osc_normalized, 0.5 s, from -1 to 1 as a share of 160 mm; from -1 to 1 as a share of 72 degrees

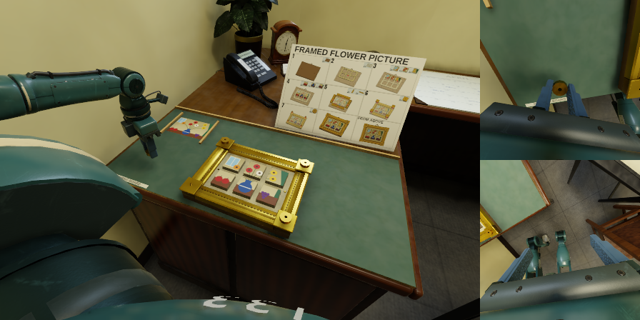R 373 -185 1047, 0 0 -100, 0 -100 0, 110. L 347 574 829, -1 0 -100, -18 -98 0, 27. Base. Head 37 43. Camera 95 50 1273, 58 44 -68, 61 -80 0

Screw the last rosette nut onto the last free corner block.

[0.000, 0.000, 0.000, 0.000, 0.000, 0.000, -1.00, -0.011, -0.532, 0.057, 0.007, -0.002, 0.578, 0.98, 0.000, 0.000, 0.000, 0.000, 0.000]
